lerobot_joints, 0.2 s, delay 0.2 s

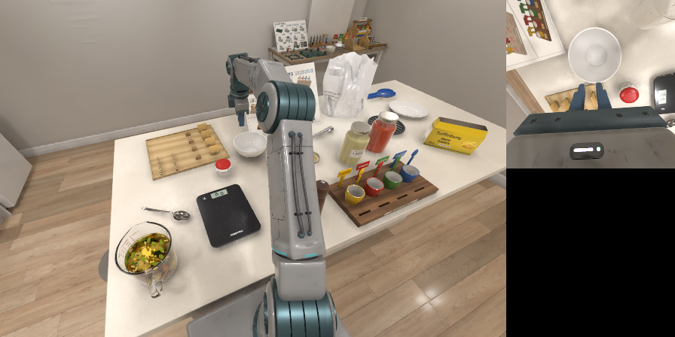R joints 23 43 20 60 -16 70 99, 710 -147 179, 15 -4 -99, -96 23 -15, 20. Torso joints 537. Base. Head -24 44. Camera -1 117 642, 66 -29 -69, -41 -91 0
{"j1.pos": 22.6, "j2.pos": 42.9, "j3.pos": 20.1, "j4.pos": 60.4, "j5.pos": -15.7, "j6.pos": 70.1, "j7.pos": 99.4, "grip.pos": 19, "t1.pos": 537.0, "forward.pos": 0.0, "left.pos": 0.0, "turn_left.pos": 0.0, "pan.pos": -24.0, "tilt.pos": 44.0}

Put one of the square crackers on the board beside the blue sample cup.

{"j1.pos": 7.8, "j2.pos": 55.0, "j3.pos": 16.4, "j4.pos": 43.9, "j5.pos": -23.6, "j6.pos": 81.9, "j7.pos": 97.2, "grip.pos": 19, "t1.pos": 536.9, "forward.pos": 0.0, "left.pos": -0.2, "turn_left.pos": 0.0, "pan.pos": -23.9, "tilt.pos": 43.9}
